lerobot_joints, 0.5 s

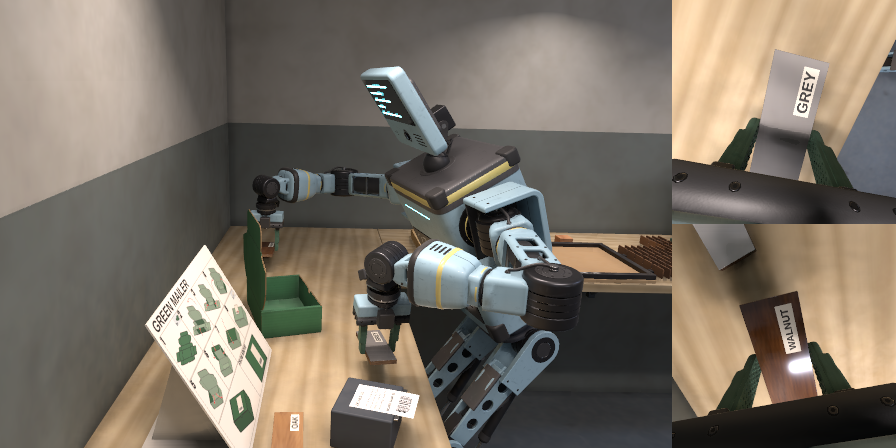R joints 106 66 -75 92 83 -94 -50, 518 -448 83, -1 -3 -100, -97 26 0, 55. L joints 101 79 -75 130 -86 82 -43, 375 311 83, -1 -20 -98, -100 7 0, 55. Torso joints 377. Base. Camera 734 1325 631, -24 -94 -25, -97 24 3
{"right_j1.pos": 105.9, "right_j2.pos": 65.9, "right_j3.pos": -75.1, "right_j4.pos": 91.8, "right_j5.pos": 83.1, "right_j6.pos": -94.1, "right_j7.pos": -50.0, "right_grip.pos": 50, "left_j1.pos": 101.0, "left_j2.pos": 78.7, "left_j3.pos": -74.6, "left_j4.pos": 130.0, "left_j5.pos": -86.2, "left_j6.pos": 82.0, "left_j7.pos": -43.4, "left_grip.pos": 50, "t1.pos": 377.5, "forward.pos": 0.0, "left.pos": 0.0, "turn_left.pos": 0.0}

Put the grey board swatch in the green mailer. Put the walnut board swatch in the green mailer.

{"right_j1.pos": 106.3, "right_j2.pos": 64.0, "right_j3.pos": -74.3, "right_j4.pos": 94.6, "right_j5.pos": 83.7, "right_j6.pos": -95.7, "right_j7.pos": -50.2, "right_grip.pos": 41, "left_j1.pos": 102.3, "left_j2.pos": 71.5, "left_j3.pos": -73.6, "left_j4.pos": 126.5, "left_j5.pos": -87.0, "left_j6.pos": 84.2, "left_j7.pos": -37.6, "left_grip.pos": 41, "t1.pos": 377.4, "forward.pos": 0.1, "left.pos": 0.0, "turn_left.pos": 0.0}
